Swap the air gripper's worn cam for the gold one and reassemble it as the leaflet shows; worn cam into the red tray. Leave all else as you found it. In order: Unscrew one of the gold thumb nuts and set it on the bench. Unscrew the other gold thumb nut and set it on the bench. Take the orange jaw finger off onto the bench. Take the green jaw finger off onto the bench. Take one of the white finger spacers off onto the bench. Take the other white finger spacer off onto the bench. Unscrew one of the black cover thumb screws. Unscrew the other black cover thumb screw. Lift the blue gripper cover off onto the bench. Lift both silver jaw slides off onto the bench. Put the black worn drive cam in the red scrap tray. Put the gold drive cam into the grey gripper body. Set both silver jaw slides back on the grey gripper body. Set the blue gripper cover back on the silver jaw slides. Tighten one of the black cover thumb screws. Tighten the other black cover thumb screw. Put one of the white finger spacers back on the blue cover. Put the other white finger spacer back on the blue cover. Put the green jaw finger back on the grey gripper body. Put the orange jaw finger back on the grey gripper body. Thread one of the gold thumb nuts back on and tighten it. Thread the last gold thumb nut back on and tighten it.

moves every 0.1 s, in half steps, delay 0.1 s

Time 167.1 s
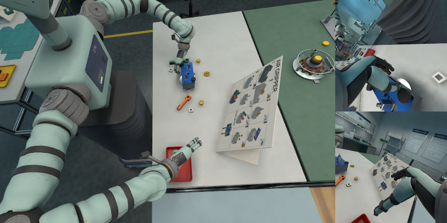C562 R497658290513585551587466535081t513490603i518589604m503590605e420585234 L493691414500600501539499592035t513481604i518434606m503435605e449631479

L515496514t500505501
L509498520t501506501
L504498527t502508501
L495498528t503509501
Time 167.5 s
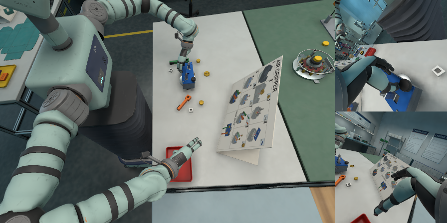C562 R497658290513585551587466535081t513490603i518589604m503590605e420585234 L497691416501600500539499592034t510481604i518434606m503435605e451631478

L487500526
L479500519t506506500
L473498510t507503500
L472498498t507499500
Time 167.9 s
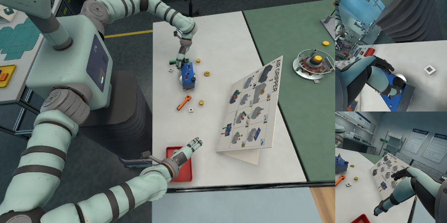C562 R497658291513585551587466535081t513490603i518589604m503590605e420585234 L495691421501600500539499592045t510492604i518434606m503435605e448630480

L475498489t505496500
L483496480t503495500
L493496476t501495500
L503498476t499496500
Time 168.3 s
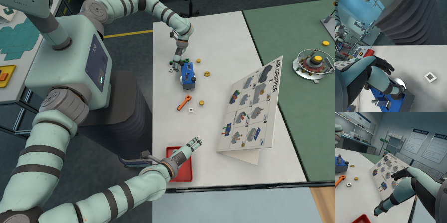C562 R497658291513585551587466535081t513490603i518589604m503590605e420585234 L490691418501600501539499592043t517490605i518434606m503435605e446630482

L511498480t496496500
L517498486t494497500
L521498495t492499500
L523498505t492501500
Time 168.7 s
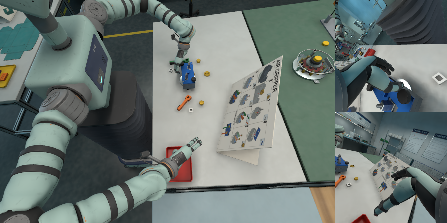C562 R497658290513585551587466535081t513490603i518589604m503590605e420585234 L492691414500600501539499592037t518483604i518434606m503435605e449632479

L520498515t492504500
L515498524t494507500
L506498530t497508500
L495498528t500507500
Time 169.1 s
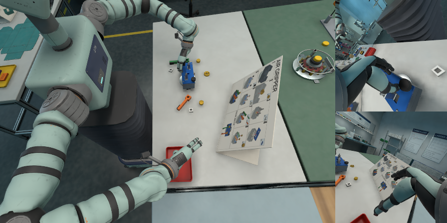C562 R497658290513585551587466535081t513490603i518589604m503590605e420585234 L497691417500600501539499592037t508484604i518434606m503435605e451631478

L486498522t502505500
L479496515t504502501
L475498506t506500501
L475498496t507498501
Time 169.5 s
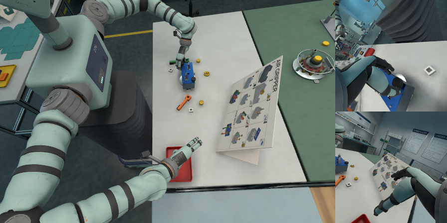C562 R497658291513585551587466535081t513490603i518589604m503590605e420585234 L494691421501600500539499592045t507492604i518434606m503435605e448631481

L476498487t507495500
L481498479t506492500
L490496475t503490500
L500496473t501490500
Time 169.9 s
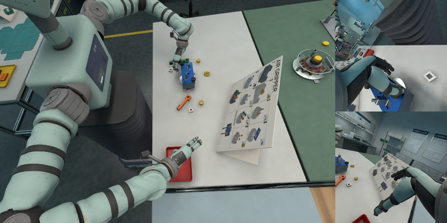C562 R497658291513585551587466535081t513490603i518589604m503590605e420585234 L490691419501600501539499592046t516492605i518434606m503435605e446631482

L510498476t498492499
L517498483t496494499
L520498493t495498500
L521498505t496502500
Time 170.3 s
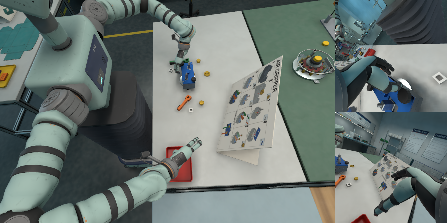C562 R497658290513585551587466535081t513490603i518589604m503590605e420585234 L493691414500600501539499592035t516482604i518434606m503435605e449632479

L518496514t497505501
L511496522t498507501
L504498527t499508501
L496500530t501510501
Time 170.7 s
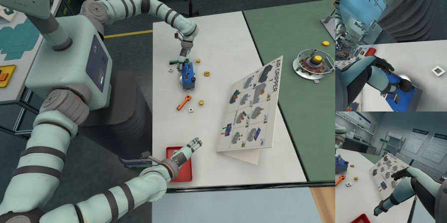C562 R497658290513585551587466535081t513490603i518589604m503590605e420585234 L497690416501600500539499592034t510481604i518434606m503435605e451632478

L487500526t503510501
L479500519t506508500
L473498510t508503500
L472498498t508500500
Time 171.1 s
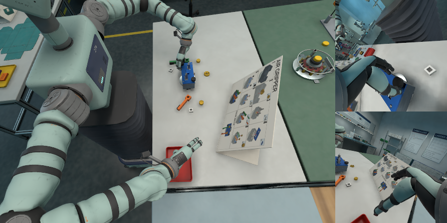C562 R497658290513585551587466535081t513490603i518589604m503590605e420585234 L495691421501600501539499592046t509493604i518434606m503435605e448631480

L476496487t505497500
L483496480t503495500
L493498476t500495500
L503498476t499494500e514502488
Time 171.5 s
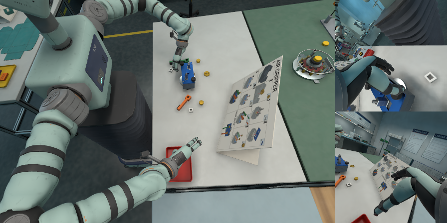C562 R497658291513585551587466535081t513490603i518589604m503590605e420585234 L490691418501600501539499592044t517491604i518434606m503435605e446631482

L511498480t497495500e518498487
L517498486t494495500
L521498495t492498500
L523498505t492501500
